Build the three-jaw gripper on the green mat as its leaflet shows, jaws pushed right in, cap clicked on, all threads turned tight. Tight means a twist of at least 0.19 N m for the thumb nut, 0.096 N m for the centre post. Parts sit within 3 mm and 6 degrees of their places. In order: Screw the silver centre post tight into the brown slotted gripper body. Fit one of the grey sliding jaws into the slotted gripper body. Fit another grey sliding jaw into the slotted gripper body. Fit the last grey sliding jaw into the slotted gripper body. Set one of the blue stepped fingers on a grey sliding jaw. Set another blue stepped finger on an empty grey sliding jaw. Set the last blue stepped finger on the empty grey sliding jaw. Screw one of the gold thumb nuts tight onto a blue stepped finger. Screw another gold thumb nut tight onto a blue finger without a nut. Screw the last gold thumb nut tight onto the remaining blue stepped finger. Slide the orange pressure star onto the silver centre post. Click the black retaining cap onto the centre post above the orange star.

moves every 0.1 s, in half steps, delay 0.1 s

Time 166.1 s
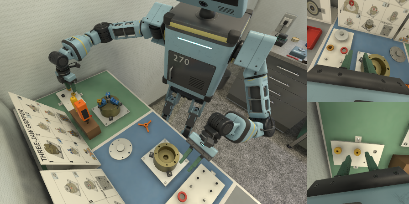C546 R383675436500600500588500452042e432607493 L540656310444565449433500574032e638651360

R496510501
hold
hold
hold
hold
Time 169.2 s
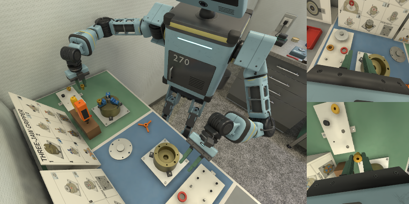C546 R406662430500600501564500576024e433602501 L540656310444565449433500574032e638651359

R554482487500410500500
R554484487500410500500
R554488487500412500500e499492498
R554488487500412500500e498492494
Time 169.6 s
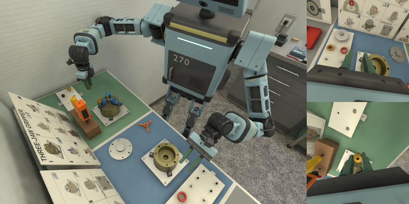C546 R418658427499600500503500600024e433601502 L540656310444565449433500574032e638651359

R554488487500412500500
R555492485502412499500
R555492485500412500500
R551494486500414500500
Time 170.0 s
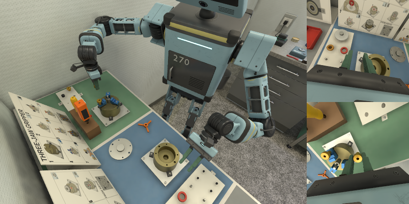C546 R430656424500600500441500581024e432601501 L540656310444565449433500574032e638651359

R549496488500418500500
R541500490500432500500
R533502493500448500500
R522504495500464500500
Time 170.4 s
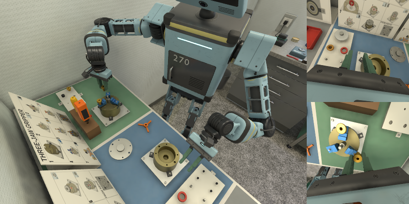C546 R440655422500600499406500534024e432602498 L540656310444565449433500574032e638651359

R513504497500478500500
R506502498500490500500
hold
hold
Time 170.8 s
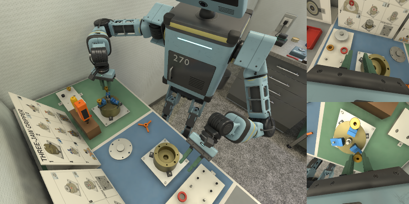C546 R443656421500600499401500516024e432603497 L540656310444565449433500574032e638651359

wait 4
R501502502
R500506503502500499500
R499508506
R501508504
